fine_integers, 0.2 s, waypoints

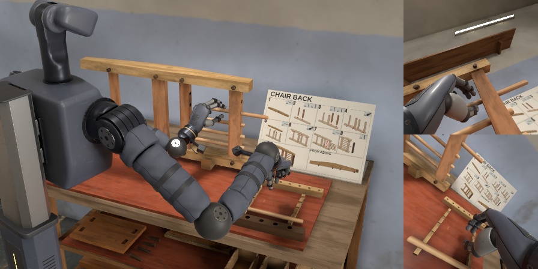R 545 -396 126, 15 5 -99, 95 26 15, 21, tips 15 29 124, 24 65 125, 6 65 125, -10 40 66, -22 39 59. L 662 -89 259, 98 -15 -13, -13 -4 -99, 20, tips 15 -29 124, 24 -65 126, 7 -65 126, -10 -40 66, -21 -40 59. Base. Camera -703 -1148 1000, 69 58 -43, 64 -77 -1
54455,-39585,12589,18490,24216,1918,2134,1485,2863,12413,2350,6483,12511,649,6512,12525,-987,4014,6574,-2151,3903,5939,66178,-8912,25947,-12688,13950,-12886,2046,1486,-2935,12439,2364,-6463,12561,657,-6500,12573,-1001,-4012,6600,-2116,-3956,5930,0,0,0

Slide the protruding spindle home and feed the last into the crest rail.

51870,-44096,6981,18909,24760,629,2138,1503,2890,12421,2348,6487,12510,647,6516,12522,-987,4013,6584,-2120,3840,5881,66156,-8866,26001,-12838,13994,-12811,2053,1500,-2893,12444,2368,-6403,12570,655,-6507,12571,-1008,-4036,6518,-2180,-3963,5894,-1,0,-12
